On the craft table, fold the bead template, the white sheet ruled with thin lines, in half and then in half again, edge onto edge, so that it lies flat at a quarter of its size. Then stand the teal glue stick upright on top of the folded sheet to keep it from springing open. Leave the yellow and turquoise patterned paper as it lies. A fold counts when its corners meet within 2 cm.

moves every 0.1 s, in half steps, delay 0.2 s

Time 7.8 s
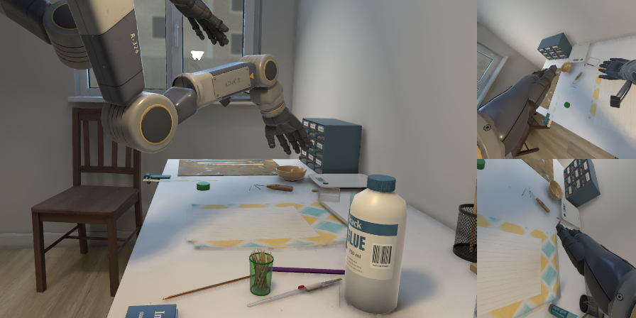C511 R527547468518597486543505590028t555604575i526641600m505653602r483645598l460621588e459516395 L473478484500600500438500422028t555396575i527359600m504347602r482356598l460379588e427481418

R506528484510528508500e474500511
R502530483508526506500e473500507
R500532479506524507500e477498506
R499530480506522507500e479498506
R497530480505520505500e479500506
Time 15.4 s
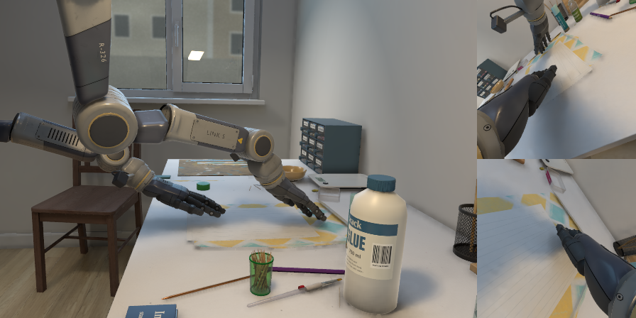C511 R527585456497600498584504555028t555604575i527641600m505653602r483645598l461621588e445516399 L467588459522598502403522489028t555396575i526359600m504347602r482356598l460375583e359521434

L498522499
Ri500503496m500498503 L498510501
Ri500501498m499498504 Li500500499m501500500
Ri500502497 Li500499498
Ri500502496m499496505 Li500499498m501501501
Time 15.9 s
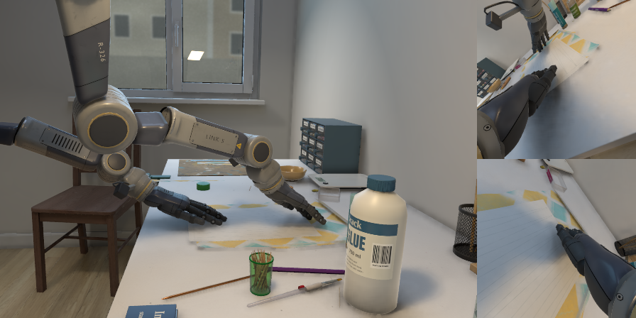C511 R527586457498600499584502555030t555604575i527642599m505655599r483645598l460621588e445516399 L467593459523597502403523489029t555396575i527358599m504346601r482356598l460375583e361522436

Ri500502495 L498504499i500499497
Ri500502496 Li500499496
Ri500502497m500495505 Lm500501502
Ri500501500m500495506 L494502500i500498495
Rm500495506 L482500497i500499499
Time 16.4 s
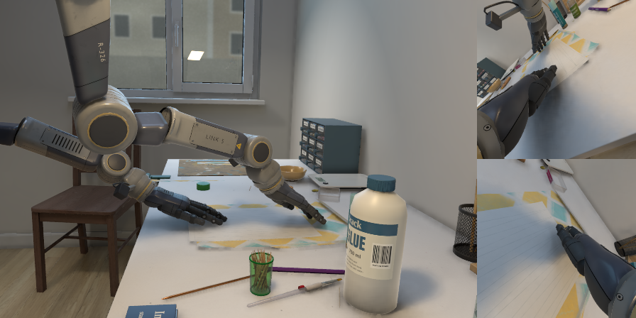C511 R527586457499600499584502555031t555604575i526643596m504655600r483645598l460621587e445516398 L467593459523597502403523489030t555396575i527357597m504346600r482356598l460375583e361522436

Rm500494506 L467500494i500501503m500503504
Rm500494506 L451502495
L440502494i500501502m500504504
Rm500494507 L435502491
L433502491
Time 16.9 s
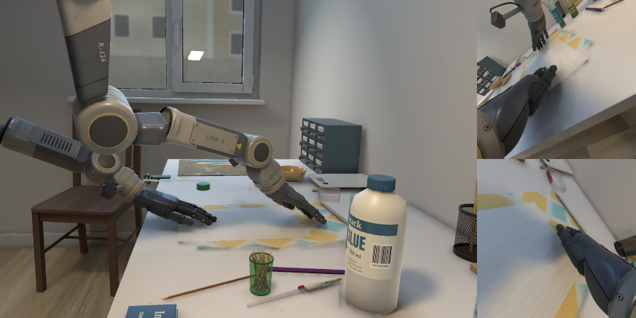C511 R528586457499600499584501555031t555604575i526644597m504654600r483645598l460621587e445516398 L459593458523597502403523489030t555396575i527357597m504345600r482355597l460375583e356521431

Rm499493507 L433502491m500504504
L433502491
Rm499493508 L433502491
L435504491
Rm500493508 L436504493m501504504
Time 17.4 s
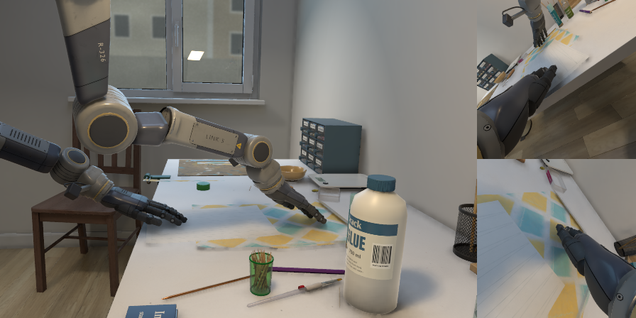C511 R528586457499600499584501555030t555604575i526644597m504654601r483645598l460622587e445516399 L441593456523597502403523489030t555396575i527357597m504346601r482355597l460375583e346518417

L440502494
L450502493m500504505
R496500495 L465498495
R496486495 L482484497
R495470495 L489474499
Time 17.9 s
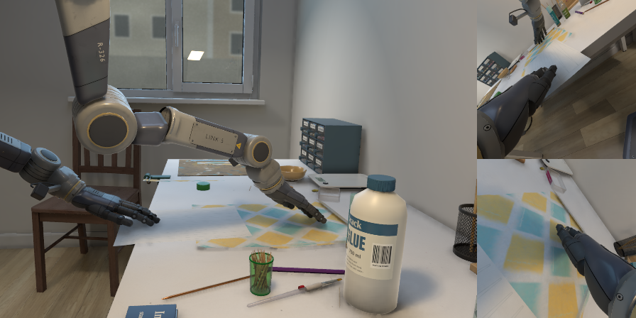C511 R528586457499600499584501555030t555604575i526644597m504653602r483645598l460622587e445516399 L426593454523597502403523489030t555396575i527357597m505346601r482355597l460375583e339513409

R487452491501498502500m500497503 L479472498501500498500m500499499
R471450479502494499500m500504496l500502497 L455480494501500496500m500497497
R439472459503488497500m500506494 L424494488500500492500
R416490444507482494500m500505494 L405506487501500489500
R414494443506480492500 L403514487503500487500m500500499
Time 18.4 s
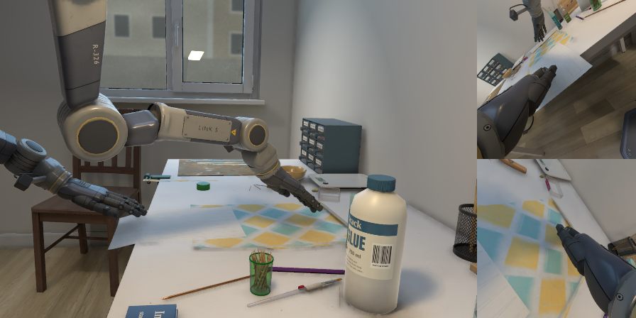C511 R523577453499600499582501558028t555604575i526644597m504649606r483645598l461622587e442518393 L418587453525597502404525489029t555396575i527357597m505347603r482355597l460375583e334509404

R419496446507482494500 L414526488503500487500
R414500445507482496500e550468341 L446552494503500487500
R407502441507480494500 L479580500502500485500
R409502442507480494500 L499592502500500485500
R415502447505482496500 L505588503501500489500
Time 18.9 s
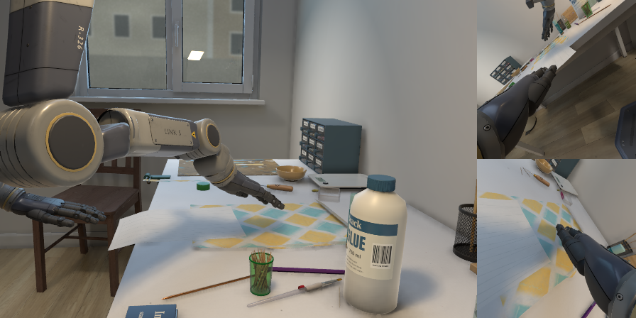C511 R496575436507600506568491572030t555604575i526644597m504653602r483645598l461622587e449515340 L398599451539592505409540490029t555396575i527357597m505347602r482355597l460375583e336507401

R433502460504486499500 L504568499502500491500
R456500475504490499500 L501544498500500494500
R478500487 L501522498
hold
hold
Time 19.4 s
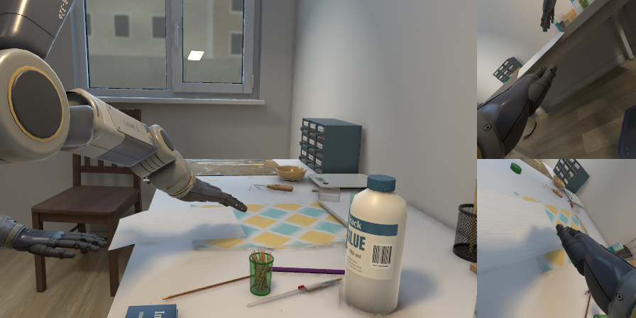C511 R481575427509599511559486579030t555604575i526644597m504653602r483645598l461622587e448508326 L399614451547588506413547490029t555396575i527357597m505347602r482355597l460375583e346516412

hold
hold
hold
R502502499
hold
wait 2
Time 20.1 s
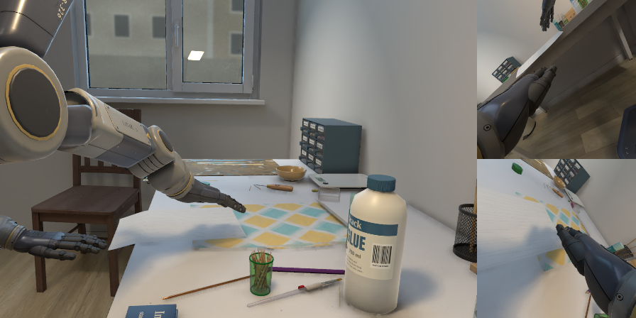C511 R481576427508599511559486579030t555604575i526644597m504653602r483645598l461622587e448507326 L399614451547588505412547490029t555396575i527357597m505347602r482355597l460375583e347516413

R504512499500498500500
R507524502500496500500
R509536504500494500500
R509544504500492500500 L502500499
R507540502500494500500 L514500498
